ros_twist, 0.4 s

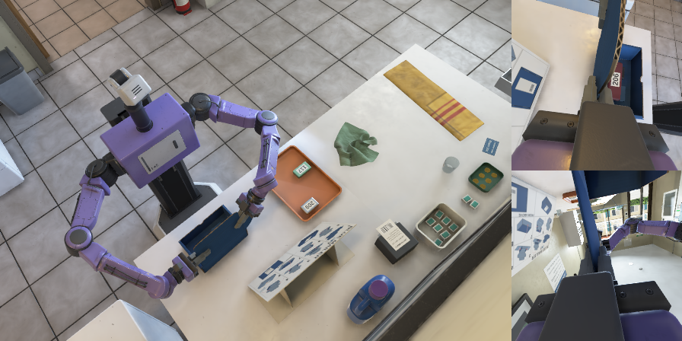R 562 -110 183, -8 98 -17, -100 -8 0, 10. L 557 46 190, 4 -79 -62, -100 -5 0, 7. Base. Camera 1125 -175 1637, -42 26 -87, 63 77 -8

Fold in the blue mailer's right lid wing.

right_twist: {linear: {x: 0.000, y: -0.001, z: 0.000}, angular: {x: 0.00, y: 0.00, z: 0.00}}
right_gripper: {position: 0.000}
left_twist: {linear: {x: 0.000, y: 0.008, z: 0.000}, angular: {x: 0.00, y: -0.01, z: 0.01}}
left_gripper: {position: 0.022}
cmd_vel: {linear: {x: 0.000, y: 0.000}, angular: {z: 0.000}}
